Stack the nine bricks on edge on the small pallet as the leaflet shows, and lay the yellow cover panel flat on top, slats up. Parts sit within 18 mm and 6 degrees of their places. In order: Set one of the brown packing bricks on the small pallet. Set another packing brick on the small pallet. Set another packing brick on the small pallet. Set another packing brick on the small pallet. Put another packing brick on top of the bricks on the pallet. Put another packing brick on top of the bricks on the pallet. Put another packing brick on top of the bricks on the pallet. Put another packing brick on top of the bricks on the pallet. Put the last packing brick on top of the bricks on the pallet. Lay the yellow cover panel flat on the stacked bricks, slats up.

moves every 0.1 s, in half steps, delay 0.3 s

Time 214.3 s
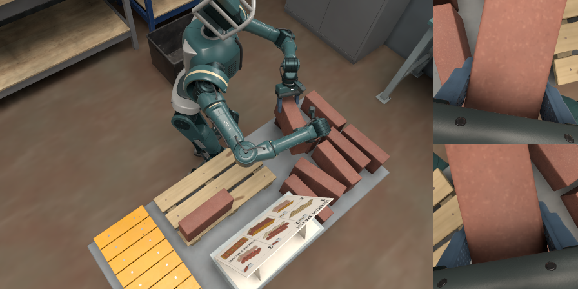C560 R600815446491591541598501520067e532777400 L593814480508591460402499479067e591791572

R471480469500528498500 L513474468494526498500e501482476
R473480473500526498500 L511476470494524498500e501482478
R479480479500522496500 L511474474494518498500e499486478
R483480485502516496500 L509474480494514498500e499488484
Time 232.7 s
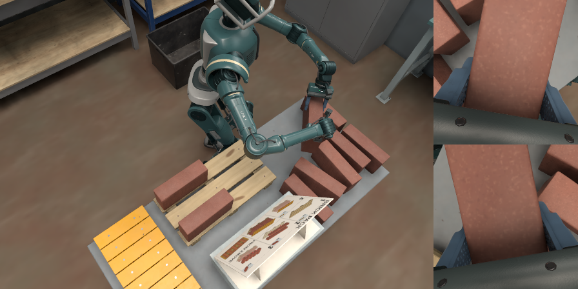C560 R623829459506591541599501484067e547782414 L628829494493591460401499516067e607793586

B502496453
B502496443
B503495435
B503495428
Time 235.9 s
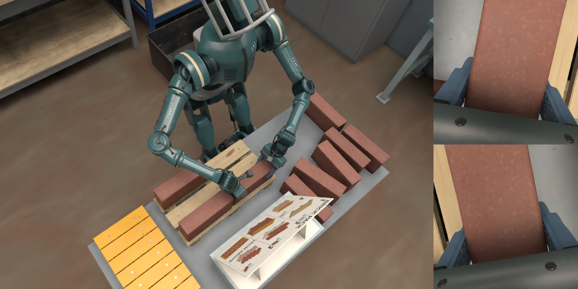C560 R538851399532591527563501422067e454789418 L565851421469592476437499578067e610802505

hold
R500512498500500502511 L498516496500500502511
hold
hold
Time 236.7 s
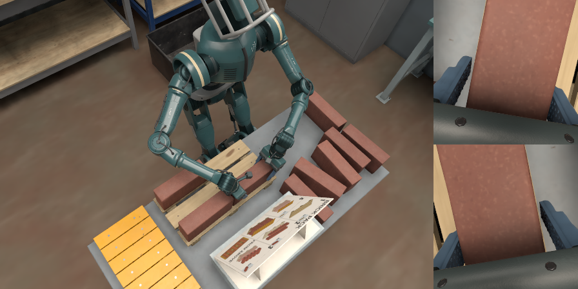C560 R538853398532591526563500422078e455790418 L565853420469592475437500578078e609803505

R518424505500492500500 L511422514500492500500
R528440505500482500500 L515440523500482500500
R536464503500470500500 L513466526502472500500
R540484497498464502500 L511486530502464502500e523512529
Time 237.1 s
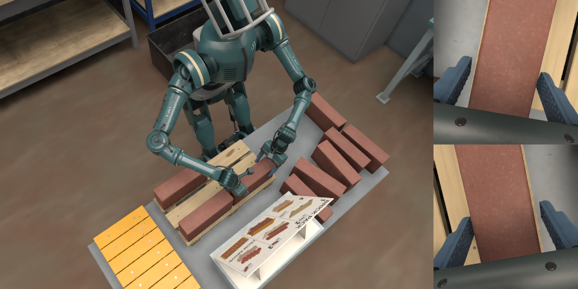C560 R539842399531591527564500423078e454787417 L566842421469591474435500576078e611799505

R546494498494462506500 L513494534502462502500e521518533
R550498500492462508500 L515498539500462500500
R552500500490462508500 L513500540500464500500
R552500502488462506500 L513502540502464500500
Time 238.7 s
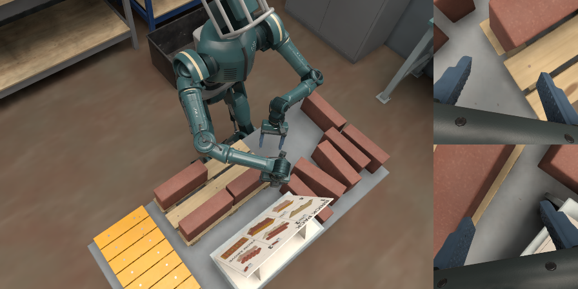C560 R570835401500598520600501492078e499782415 L573835444496591459400499509078e623805522

R502500500
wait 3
B500501503
B501504511
B501509523
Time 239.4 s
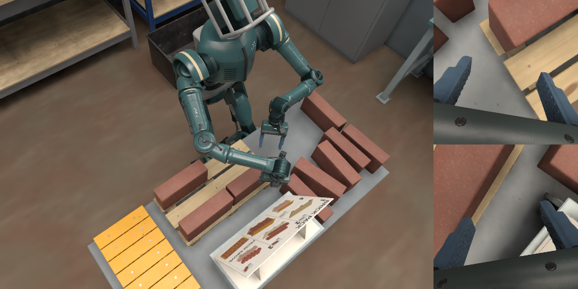C560 R570835401500598520600501492078e500782415 L573835444496591459400499509078e623805522

R502500502 B502513536
B502517548
B502521558
B502524565
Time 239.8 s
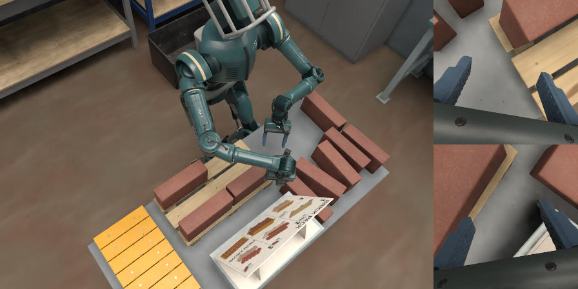C560 R578835404500598520600501497078e505782415 L579835447498591459400499505078e625805526

B502526572
B502528577
B502529580
B503529580
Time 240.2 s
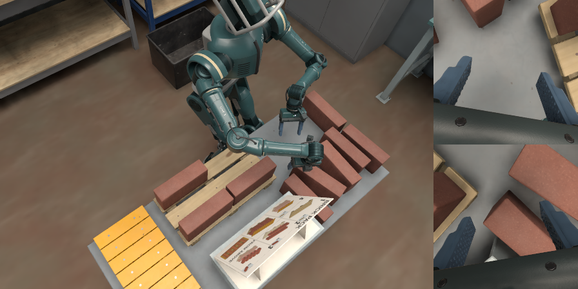C560 R607835423496598519599501514078e531782420 L601835465505591459401499487078e631805548

B503529579
B502527575
B502525569
B502522562
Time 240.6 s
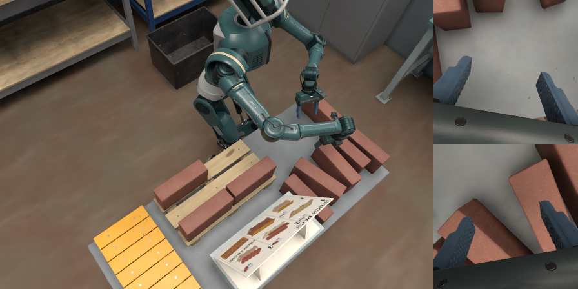C560 R640835454492598518593501536078e566782434 L624835494514591461406499465078e635805581

B502519553
B502516543
B502512531
B501507519
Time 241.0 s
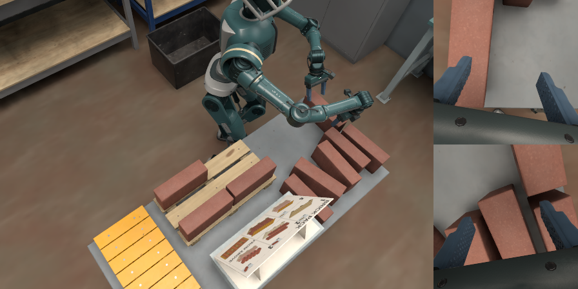C560 R661835486488598516584502554078e594782453 L638835522521591465415499447078e631805611

hold
hold
hold
hold
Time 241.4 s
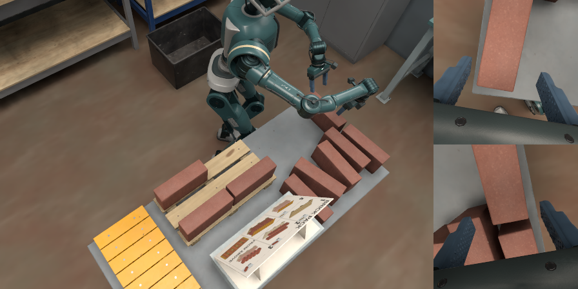C560 R668835501487598515580502561078e606782464 L642835534524591466420499440078e627805625

hold
hold
R496530504502500500496 L506530496
R492560508 L512558492500498498500
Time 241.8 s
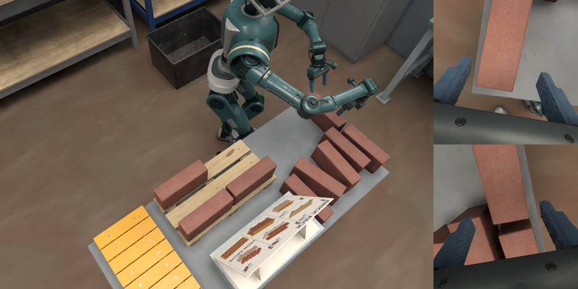C560 R668835500487598515580501560078e606782464 L642835534524591467420499441078e627805625

R490580508502502500500 L516576491
R492578508 L514572491498498498500
R496568506 L510564494
R500554504 L504554498
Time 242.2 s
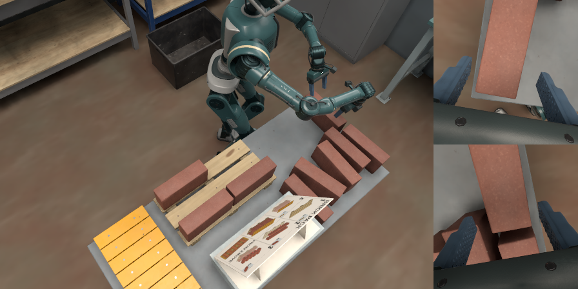C560 R667845501487598516580501560074e605787464 L644845533525591467420500440078e625808625

R502546502 L502546500
R500546502 L500544500
R500546502 L500544500
R500542500 L500540500
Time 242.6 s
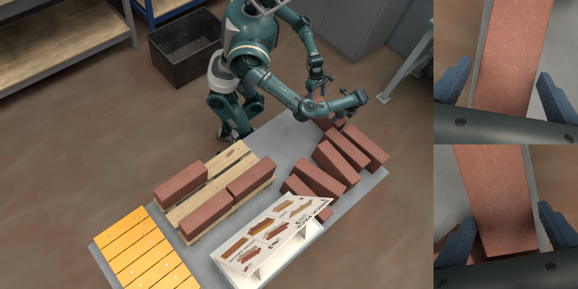C560 R666858502487598516580501560074e604792467 L645857532525591466420500440078e622812625

R502526500 L500526500
hold
hold
R500498500
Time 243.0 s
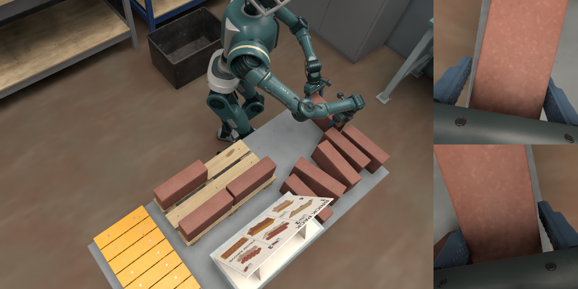C560 R666866502487598516580501560074e604795469 L645865532525591467420500440078e620815625

hold
R500498500502500500460 L500498500500500500460
R500500500500500500460 L500500500500500500460
R502500500500500500460 L500500500500500500460
R506500502500500500490 L504500502500498500460
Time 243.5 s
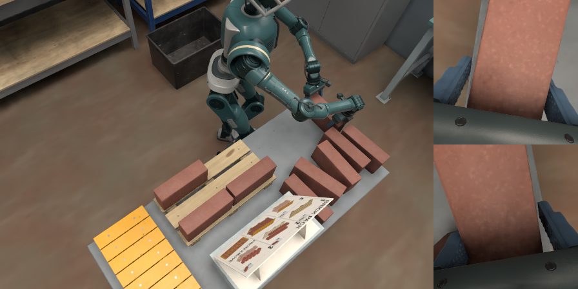C560 R666866502487598516580500560074e604795469 L645865532525591466420500440078e620815625

R504498502500500500490 L504500502500498500490
R504492502500500500490 L504494502500498500490
R502484500 L504484502500498500490
R502468500 L504470502
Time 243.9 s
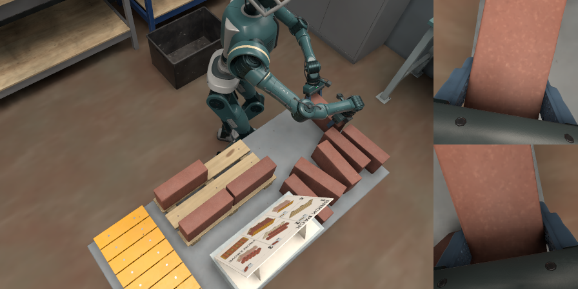C560 R666866502487598517580500560067e604795468 L645865532526591466420500440067e620815625

R502448500 L504450502
R502420500 L504420502
R502388498 L502402502
R502378498 L502382502
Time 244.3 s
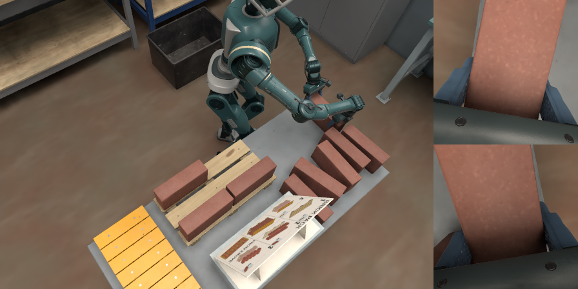C560 R666864502486598517580501559067e604794467 L645863532524591467420500440067e621814625

R502376498 L502380504500498498500
R500382498 L500384504
R500384496 L500388502
R500384496 L500388502
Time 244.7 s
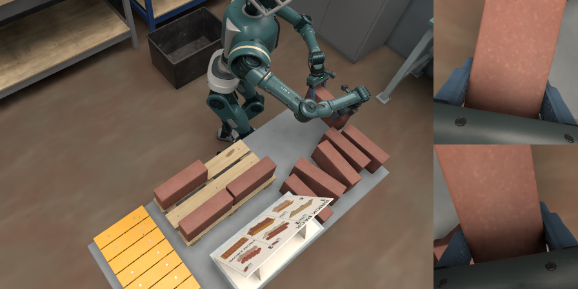C560 R666847502487598516580501560067e604788464 L645846532525591467420500440067e624810625

R498384496500500498500 L498388502
R484392489500504498500 L490398500498502496500
R467406479500510498500 L478412493498508496500
R443434464500518498500 L465436485498516498500
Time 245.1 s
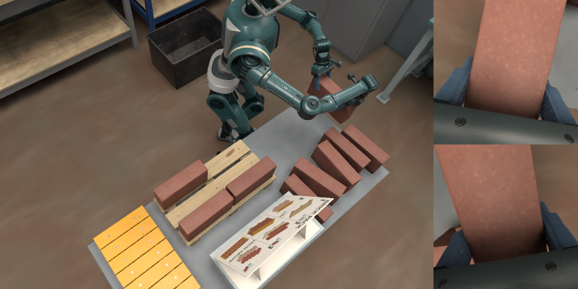C560 R666828502486598517580501559067e605780462 L645827532524591467420500440067e629801622

R426456455500526498500 L457458478498524498500
R414474451500530500500 L451476474498528498500
R410478451500530500500 L447478472498528498500
R406480450502530500500 L445480470498528498500
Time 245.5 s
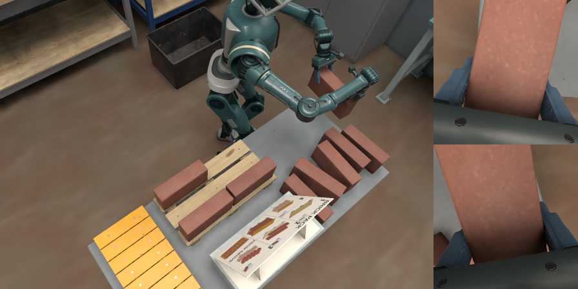C560 R656815496490598518588501548067e597775451 L639814528520591464413500451067e633794617

R404480450502530500500 L447480470496530498500
R406480452500530498500 L449480468496530498500
R408480457502530498500 L449480468496528498500
R413482461502526500500 L453480470496524498500
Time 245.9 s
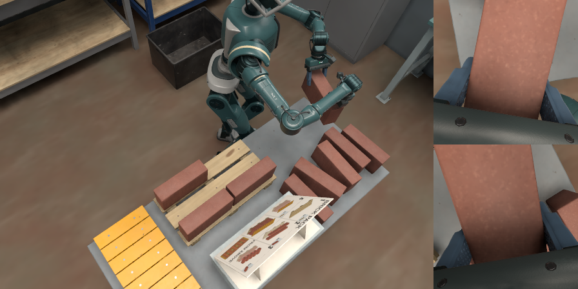C560 R637815486494598520596501527067e578776436 L628814521511591461404500473067e633794611

R423482465502524500500 L459480472496522500500
R441482474502518500500 L471480479496516500500
R457482482502512498500 L481480485496510498500
R476482491502506498500 L490480494496504498500
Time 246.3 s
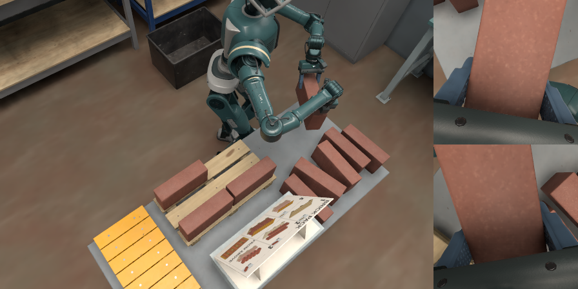C560 R620814478498598520600501506067e558773429 L618814515502591460400499493067e632793605

hold
R498482500
R498482500
B500500499
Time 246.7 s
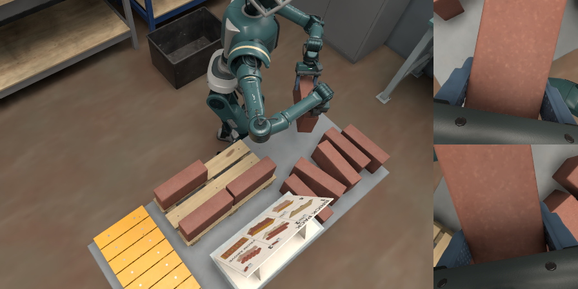C560 R615814476499598521600501500067e551771427 L615814512500591460400500500067e632793602

B500499494
B500498486
B500496475
B500494464
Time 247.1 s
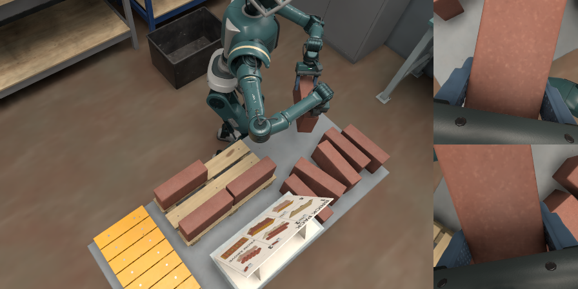C560 R615814476499598520600501499067e551771427 L615814512499591460400500500067e632793602

B500493454
B500492445
B500491437
B500490431
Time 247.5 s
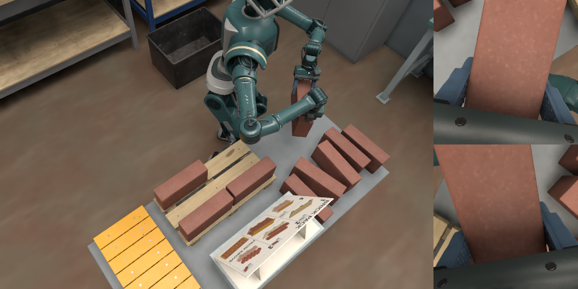C560 R607814468501598520600501491067e541771425 L610814504496591460400500508067e634793594

B500489425
B500488421
B500488418
B500488417
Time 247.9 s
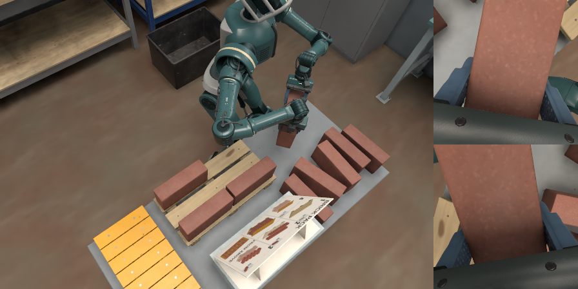C560 R587814453505598520596501473067e516771423 L597814488489591461404500527067e637793573

B500488418
R498482502500498498500 B500488420
B500488422
B500489426
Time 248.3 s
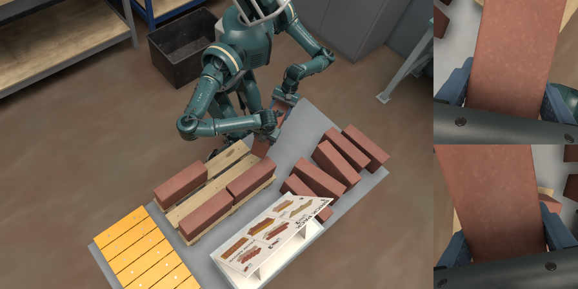C560 R559814439509598518587501451067e483771427 L577814471480591465413500549067e636793545

B500490433
B500491440
B500492448
B500494457
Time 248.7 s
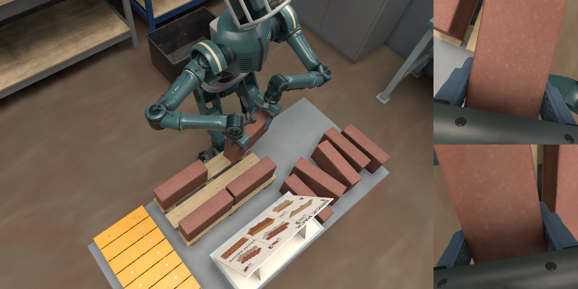C560 R527814433514598515572501431067e447771442 L552814459472591471427500569067e626793513

L506480500 B500495467
B500497478
B500498489
hold
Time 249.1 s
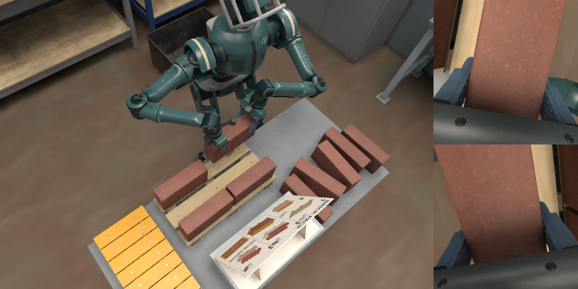C560 R509814433516598513563501422067e431771452 L538814456468591475437500578067e618793500

hold
hold
hold
R502490504500500500500 L504492506500500500500
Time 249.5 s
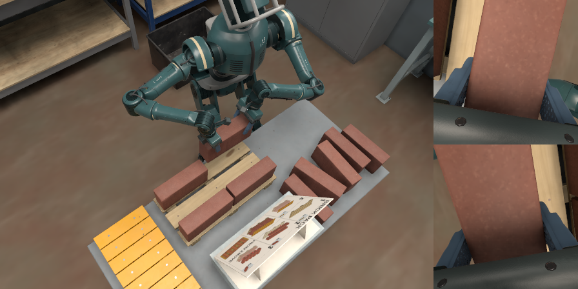C560 R507814433516598513561501421067e429771454 L536814455468591475439500579067e617793498

R512508504500498500500 L512510508500498500500
R522528507 L522532511
R524548505498496500500 L524550511498496500500
R518562505 L518564509
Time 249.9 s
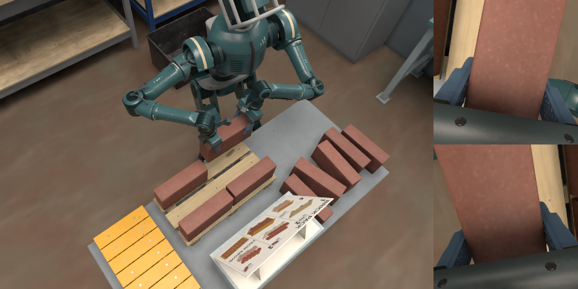C560 R507816434515598513561501421067e429771454 L536815456468591476439499579067e617793498

R506570500500498498500 L506570504
R498570496 L498570500
R494568496 L494568498502498500500
R494560496 L494562498
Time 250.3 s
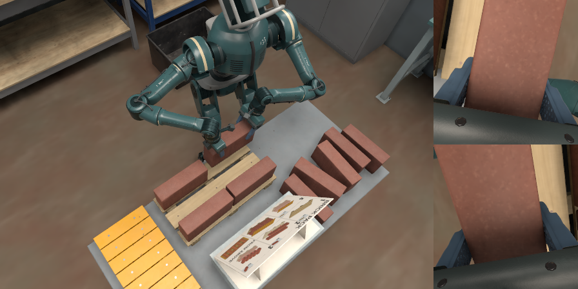C560 R512830434515598513563501422067e432775452 L540830457468591474437500578067e622800504

R496544498 L496546500
R498528498 L496530500
R500516500 L498516502
R498508500 L498510502
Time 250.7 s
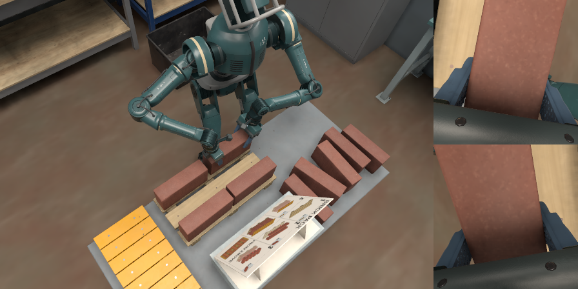C560 R510847433515598513563501422067e432780452 L539846456468591475437500578067e621807508

R500500502 L500504504
L500504502
hold
hold
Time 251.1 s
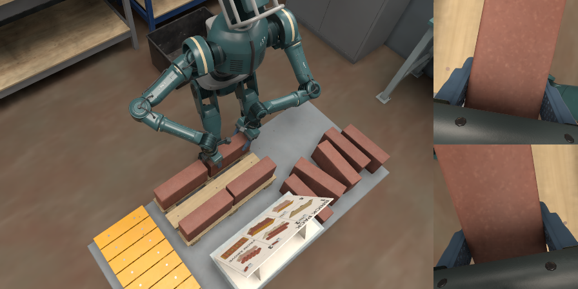C560 R510851433516598513563500422067e433782452 L538851456469591474437501578067e619810509

R502512502502500500511 L498514502502500502511
hold
hold
R498504502
R498482504 L502484502
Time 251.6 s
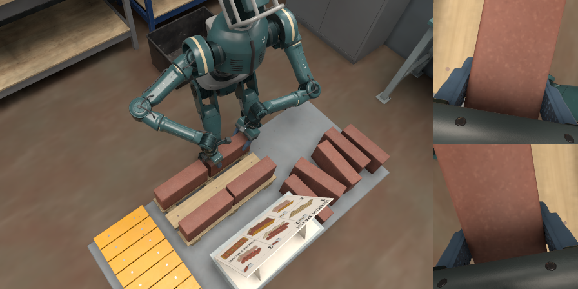C560 R510852433516598513563500423076e433782452 L538852456468591474437500578077e619810509

R498448502 L502450502
R508424498500504500500 L512424496500502500500
R524418497500510500500 L532418489500510498500
R544438498500518502500e527494475 L559438476500520498500
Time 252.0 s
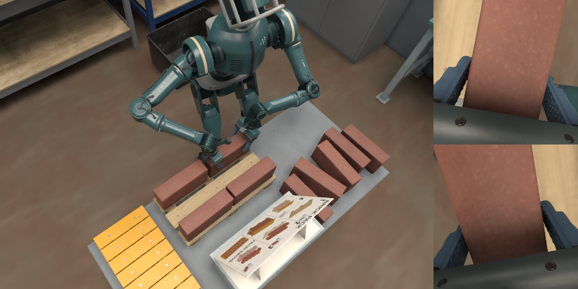C560 R510850433516598513563500422078e433782452 L538850456468591474437500577078e619810509

R562466496500528502500e543504466 L583464463498526500500
R572490497500532500500 L581488471500532500500
R574498495502534496500 L556498488502534498500
R574498495502534494500 L538500503502534494500
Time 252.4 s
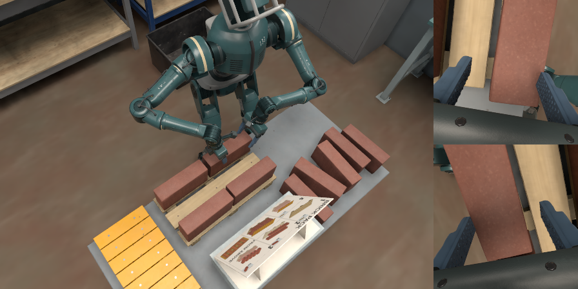C560 R518836432517598511553501415078e437780448 L549835451466591478447500585078e627801508

R578498495502532494500 L536502511502534494500
R580498497500532494500 L542502514502534494500
R580498497500532494500 L549500516502532494500
R580498499500532494500 L555500520500532494500
